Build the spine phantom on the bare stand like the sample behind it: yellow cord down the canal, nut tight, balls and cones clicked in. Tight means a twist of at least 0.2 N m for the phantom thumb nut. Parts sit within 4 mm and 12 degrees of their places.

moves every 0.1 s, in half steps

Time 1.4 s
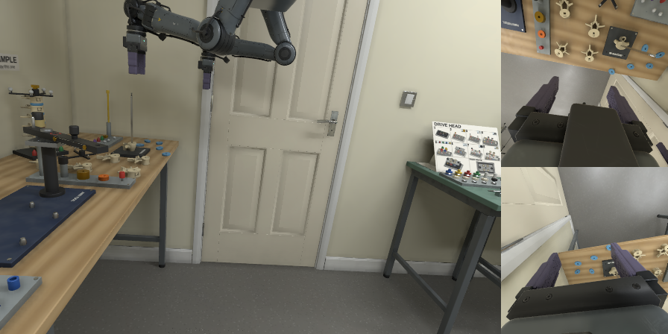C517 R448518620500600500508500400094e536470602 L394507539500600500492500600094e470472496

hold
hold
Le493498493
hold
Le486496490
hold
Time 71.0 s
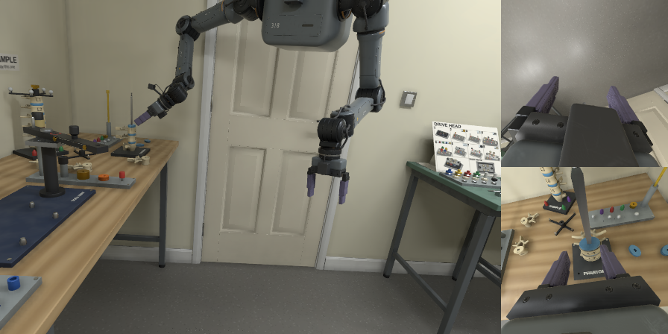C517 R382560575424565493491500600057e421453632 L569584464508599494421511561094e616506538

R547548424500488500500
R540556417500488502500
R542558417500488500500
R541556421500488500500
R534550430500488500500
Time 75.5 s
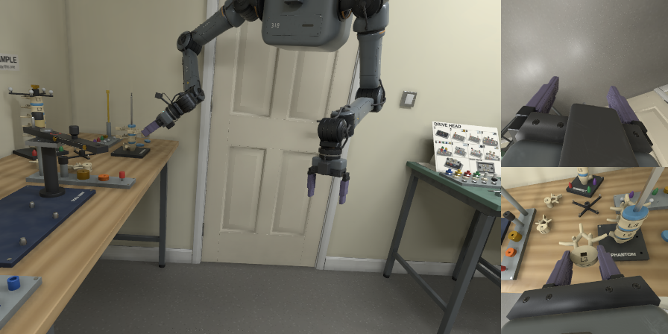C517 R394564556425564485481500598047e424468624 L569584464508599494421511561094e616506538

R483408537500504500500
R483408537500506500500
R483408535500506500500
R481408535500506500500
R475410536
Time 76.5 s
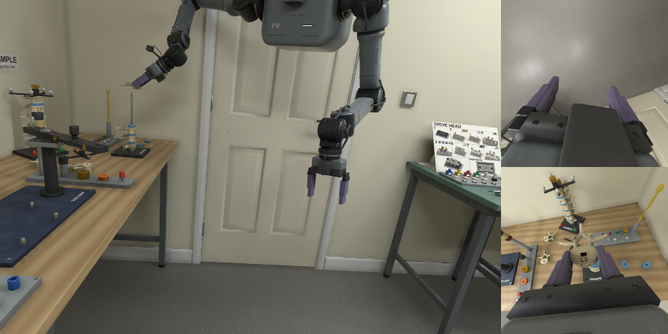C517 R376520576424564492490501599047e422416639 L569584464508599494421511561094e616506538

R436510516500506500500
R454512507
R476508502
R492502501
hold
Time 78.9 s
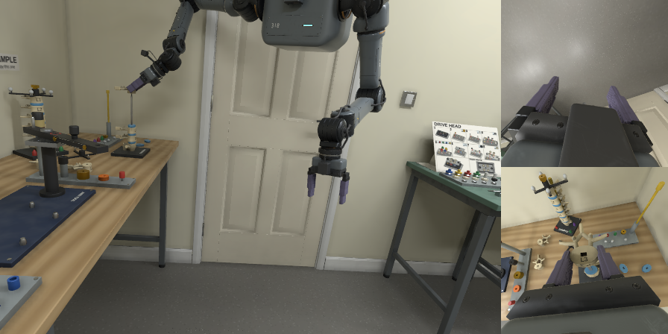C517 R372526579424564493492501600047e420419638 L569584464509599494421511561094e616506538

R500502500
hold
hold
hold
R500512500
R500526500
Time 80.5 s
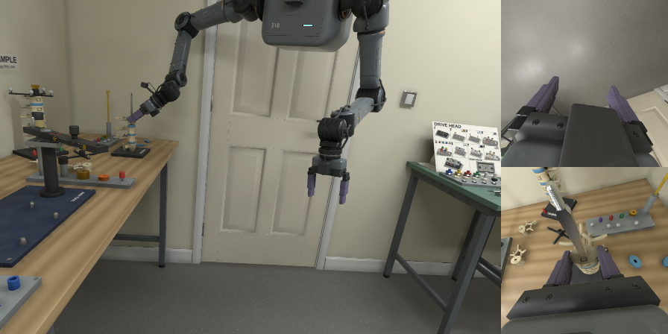C517 R372559579424564493492501600047e419448632 L569584464509599494421511561094e616506538

R500514500
hold
hold
hold
hold
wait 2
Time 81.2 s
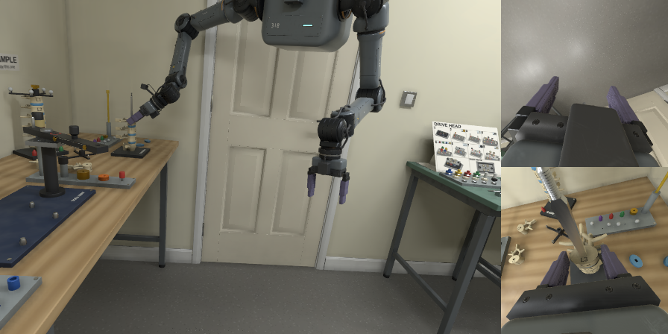C517 R372560579424564493492501600060e419450631 L569584464509599494421511561094e616506538

R523486503
R545474505
R556488520502498500500
R551516533500494502490
R537550545500490502500
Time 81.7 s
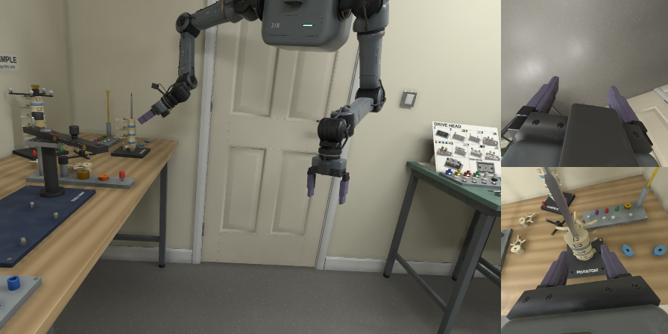C517 R383560584424564491489501599060e420449633 L569584464509599494421511561094e616506538

R516574552500490500500
R493576562500490500500
R476568570500490500500
R458550575500488500500
R444534575502488500500
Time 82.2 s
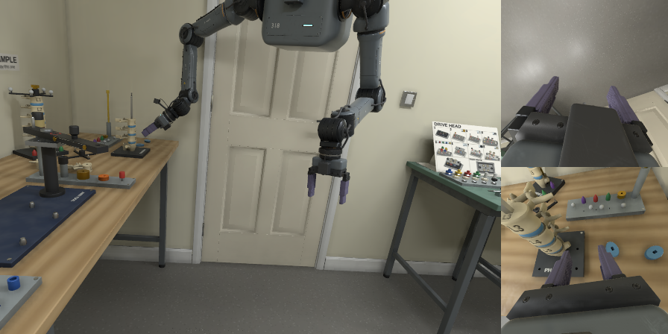C517 R378578603425564483478500598050e424459634 L569584464509599494421511561094e616506538

R439520570502490500500
R440512561500492500500
R456516545500494498500
R474522528
R490516512
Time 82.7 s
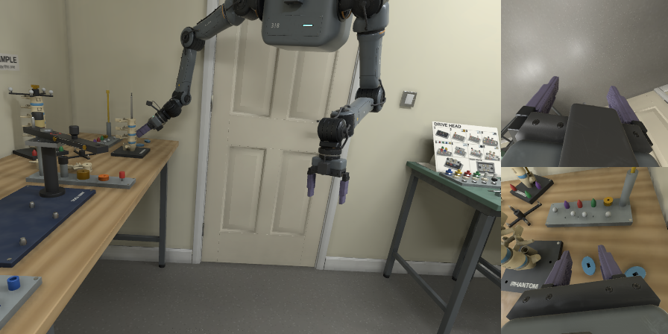C517 R366583615427564479473501596050e426462634 L569584464509599494421511561094e616506538

hold
hold
hold
hold
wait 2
R500520498500498500500e504522487
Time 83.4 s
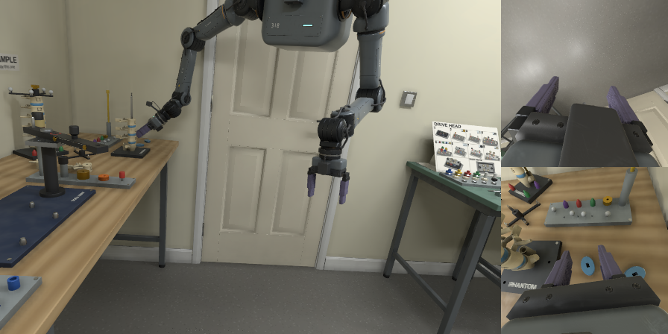C517 R365583615426564479473500596050e426463634 L569584464509599494421511561094e616506538

R500540498
R504542497500498500500
R504534501
R500528502
R500522500
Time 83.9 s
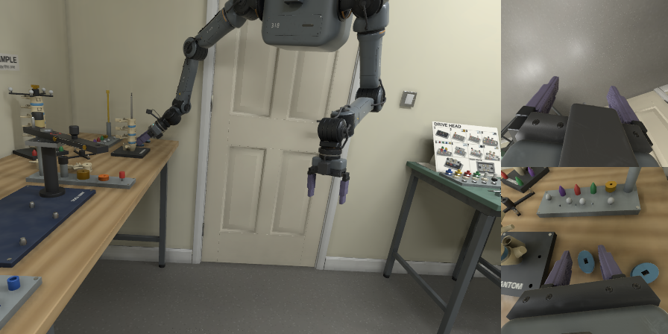C517 R366593615427564478471500596050e431474629 L569584464509599494421511561094e616506538

R500512500
R500504500
hold
R500500498500500500460
R500500500500500500460
R500500500500500500460
hold
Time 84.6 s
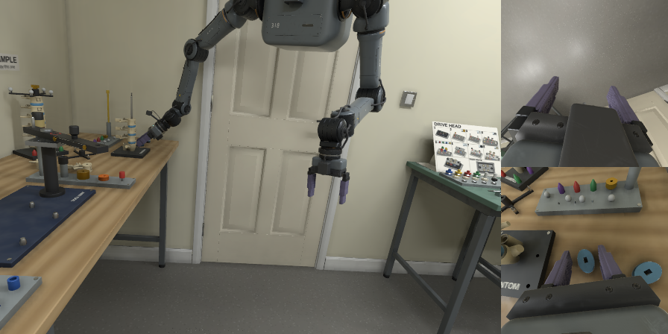C517 R366594615427564478471500596050e432475629 L569584464509599494421511561094e616506538

hold
R500500500500500500461
hold
hold
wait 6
R501474496500494500500
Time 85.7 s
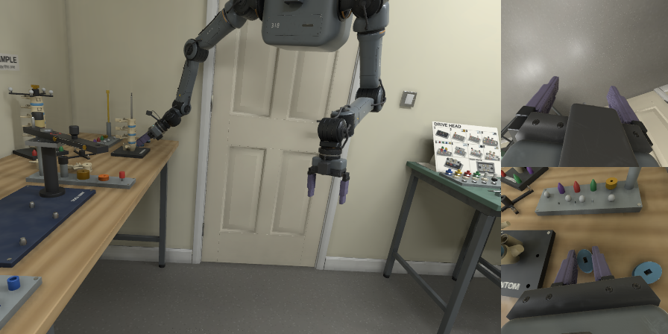C517 R366594615427564478471500596030e432475629 L569584464509599494421511561094e616506538

R502448488500488500500
R499434482500478500500
R502432471500468500500
R507430467500464500500
R507430467500464500500
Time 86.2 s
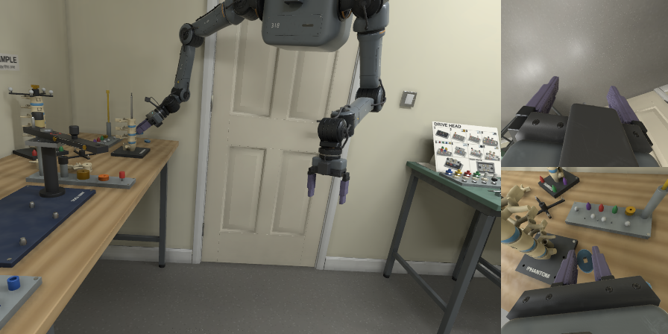C517 R367576608435565461448499585030e424458634 L569584464509599494421511561094e616506538

R505428467498464500500
R505428467498462500500
R508428469500462500500
R508428469500464500500
R507430467498464500500
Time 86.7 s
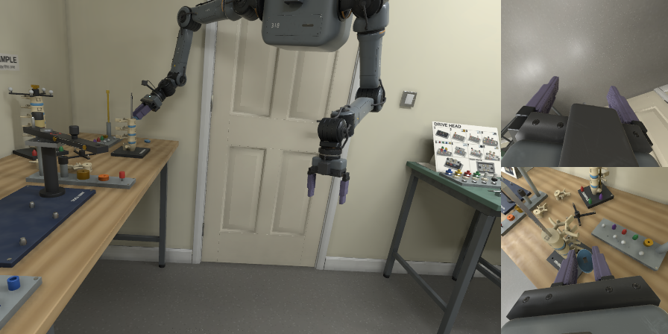C517 R369556599451564441423499563030e420440637 L569584464508599494421511561094e616506538

R509430466498462500500
R509428468500462498500
R510428470500464498500
R508428471500464500500
R508430471500464500500
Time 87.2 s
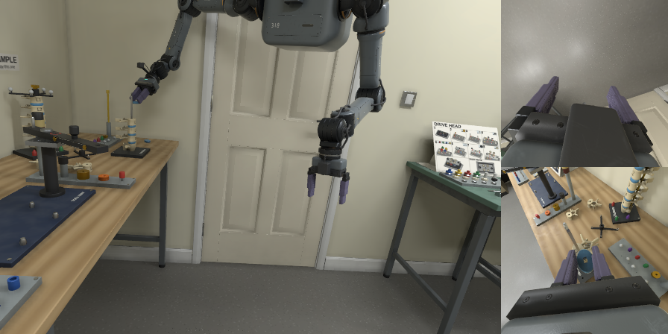C517 R372537591474564428406499533030e420423639 L569584464509599494421511561094e616506538

R508434473500466500500
R508438475500468500500
R507450481500474498500
R504464487500482498500
R503482492498490500500
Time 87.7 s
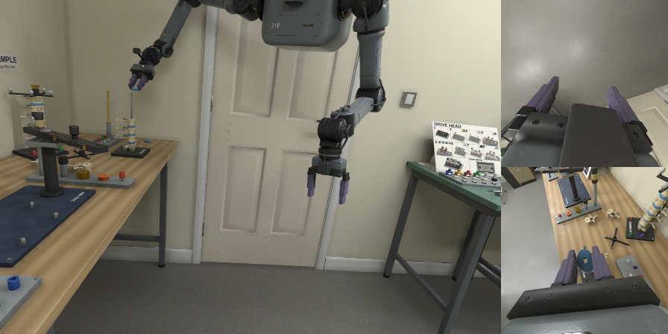C517 R373523586492565424401500510030e421412638 L569584464509599494421511561094e616506538

hold
R500500500
hold
hold
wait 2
R497502476
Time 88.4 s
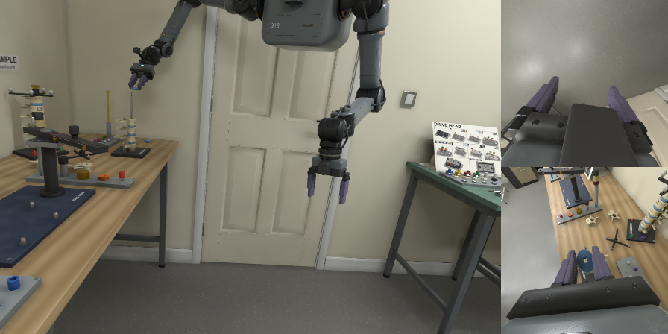C517 R373523585492564424400500510030e421412638 L569584464509599494421511561094e616506538

R496504456502502500500
R496506456
R498504472
R498506486
R499510496
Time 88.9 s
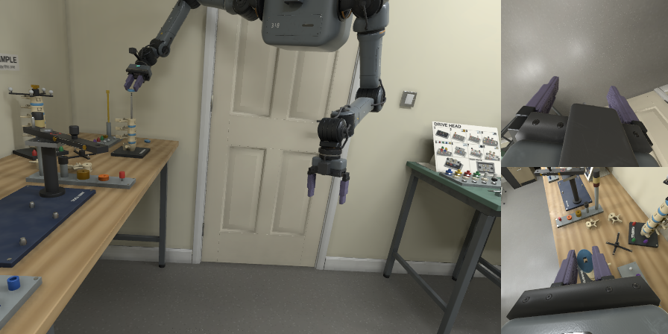C517 R372525577492565424401500511030e421414637 L569584464509599494421511561094e616506538

hold
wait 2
R500500500
hold
R500502500
R500504500
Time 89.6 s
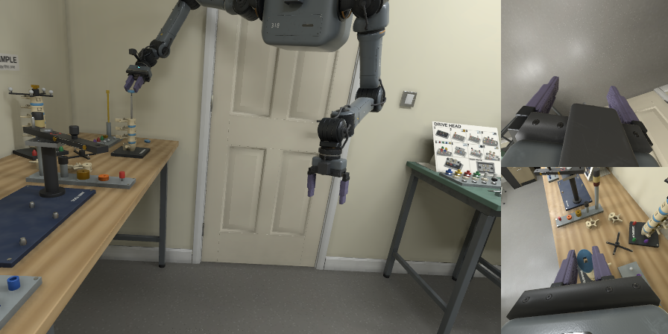C517 R372526577492565424401500511030e420415637 L569584464509599494421511561094e616506538

R500510500
R500512500
R500508500
R500504500
hold
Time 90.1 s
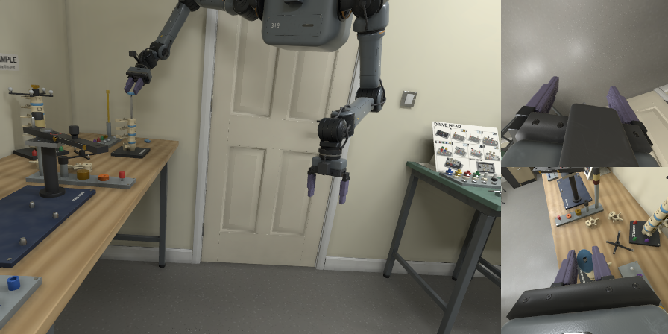C517 R372528577492565424401500511030e420417637 L569584464509599494421511561094e616506538

hold
hold
R500512500
R500526500
R502538500
R500546500
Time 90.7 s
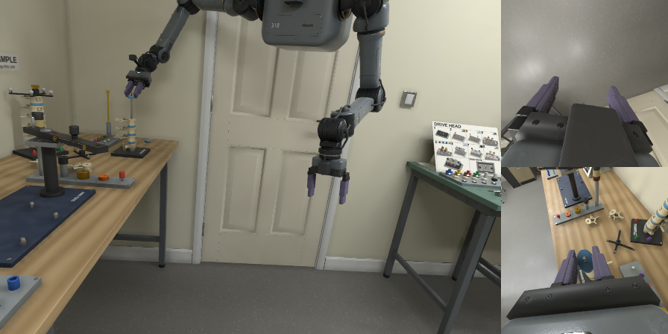C517 R373533577492564424401500511030e419421637 L569584464509599494421511561094e616506538

R500562500
R500574500
R500572500
R500560500
R500546502
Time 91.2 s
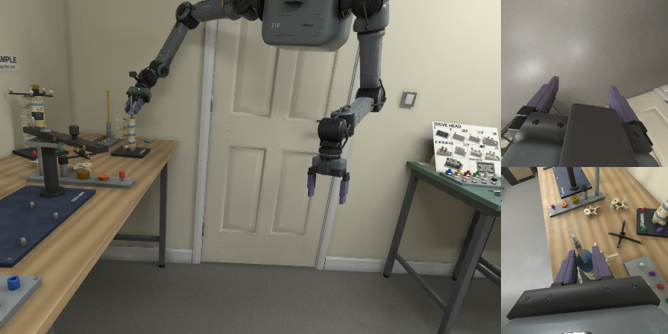C517 R372550577492564424401500510030e419438635 L569584464509599494421511561094e616506538

R500532502500500500514
R500516500
hold
R500504500
hold
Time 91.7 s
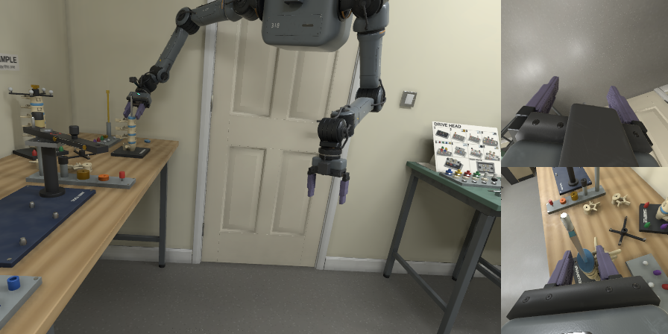C517 R373555577492564424401500510044e419443635 L569584464509599494421511561094e616506538

hold
hold
hold
R502484524
R499468547502502500500
R470468557505510495500
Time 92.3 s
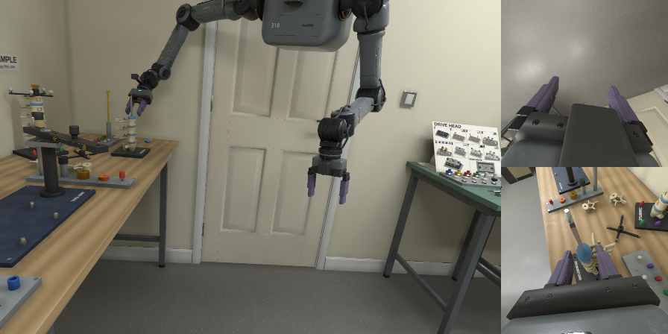C517 R372550584491566425401500512044e419439636 L569584464509599494421511561094e616506538

R441478549511516490520
R418496522514522488500
R406512494518528485500
R413522460520528485500
R426522436520528485500
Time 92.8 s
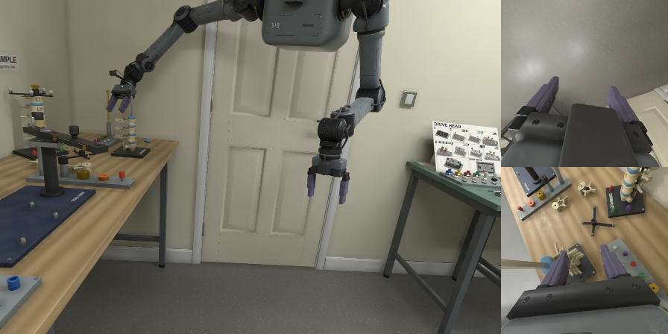C517 R349552583484577438407509535064e418442633 L569584464509599494421511561094e616506538

R439524418520528485500
R450524410520528487500
R460522409518526487500e475542411
R467520414516524487500
R473514429515518490500
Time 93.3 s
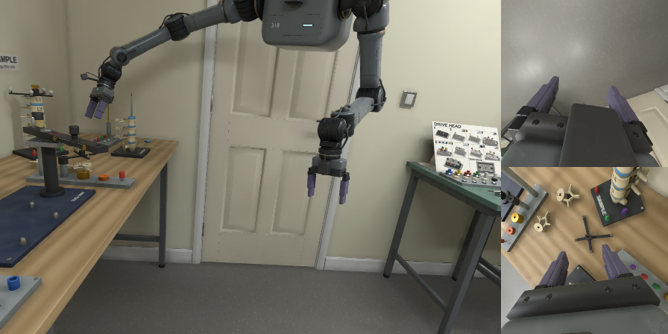C517 R337558560482588455420514558064e412454612 L569584464509599494421511561094e616506538

R484512448511512492500
R492506473506508497500
R497502492
hold
hold
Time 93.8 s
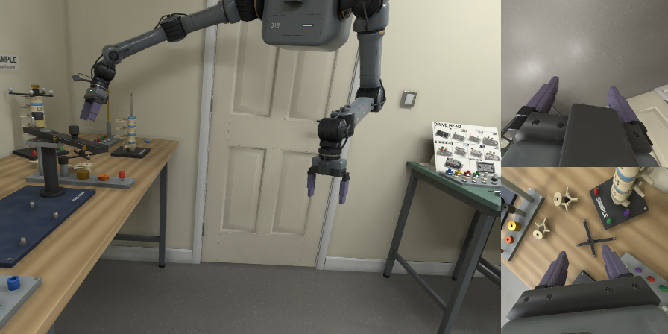C517 R336559555482590460423513563064e411457601 L569584464509599494421511561094e616506538

B501500500
B505501500
B514504500
R499500496 B524506500
B533508500
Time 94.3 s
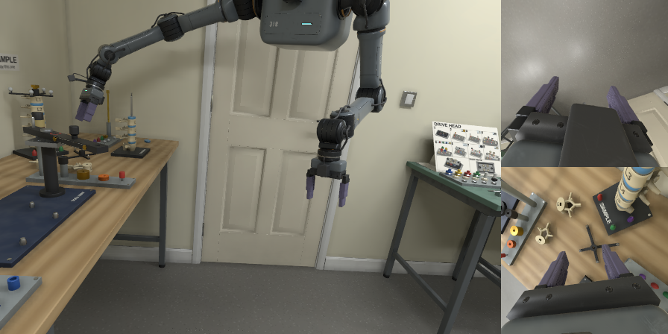C517 R333559548482590459423513563064e409457596 L567584457509599494421511561094e614506533

B541510500
B548512500
B554514500
B559515500
B562515500
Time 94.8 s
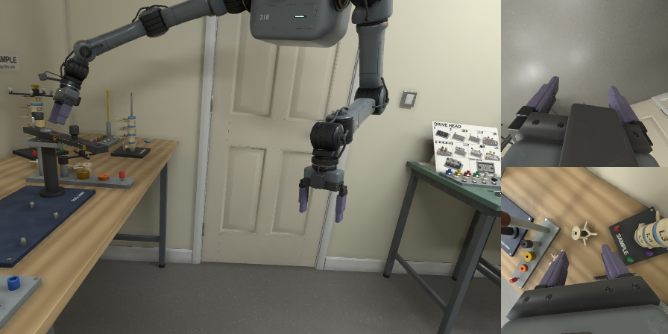C517 R323559520482590459423513563064e399457570 L556584429509599494421511561094e604506506

B565516500
B565516500
B564516500
B562516501
B558515501
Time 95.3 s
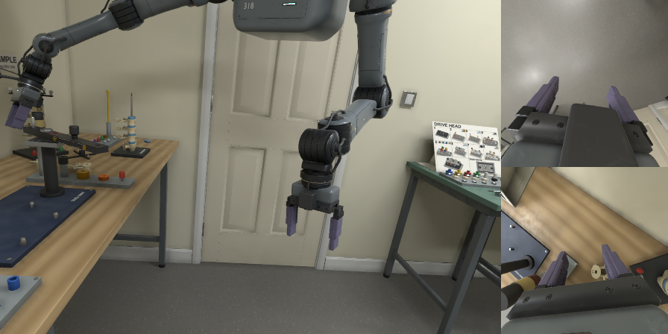C517 R309559486482590459423513562064e386457535 L543584395509599494421511561094e591506472

B553513500
B547511500
B540510500
R500500502 B531508500
B521506500
